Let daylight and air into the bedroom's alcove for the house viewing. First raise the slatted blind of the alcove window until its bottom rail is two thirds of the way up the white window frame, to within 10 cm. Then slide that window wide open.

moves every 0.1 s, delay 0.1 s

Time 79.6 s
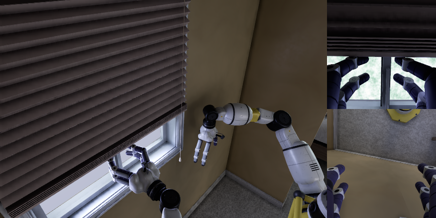C533 R572770525500600500447500415201t529383735i529616735m471616735r471384735e688706528 L443686435429487570570500571072t529548735i529451734m471452734r471549734e522713261

L500437499504500505500e510483510
L500430500503499505500i500499501e513478513
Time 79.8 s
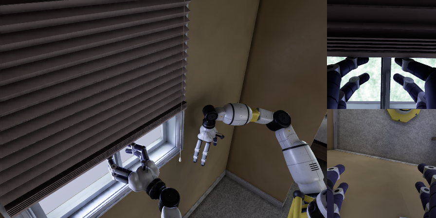C533 R572770525500600500447500415201t529383735i529616735m471616735r471384735e688706528 L443681435430484570571499571071t528549734i529452734m471452734r471549734e522712262

L500428500504499505500t502500500i500499501e513478514
L500429500504499505500e513479515
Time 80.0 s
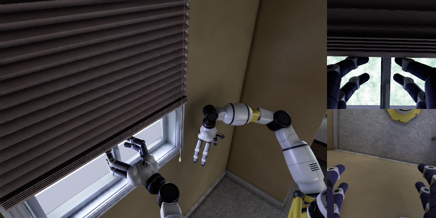C533 R572770525500600500447500415201t529383735i529616735m471616735r471384735e688706528 L442670435430481569571499571071t528549734i529452734m471452734r471549734e524709264

L500430500504499505500e514479516
L500429500504499505500i500498501e514479518
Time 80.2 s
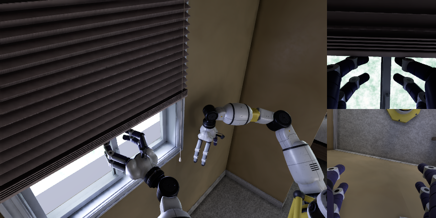C533 R572770525500600500447500415201t529383735i529616735m471616735r471384735e688706528 L442659436431478569570499571071t528549734i529452734m471452734r471549734e526706266

L501430500504500505500t502499501i500498502e514480519
L500432500504500505500t503500501i500498502e515481520
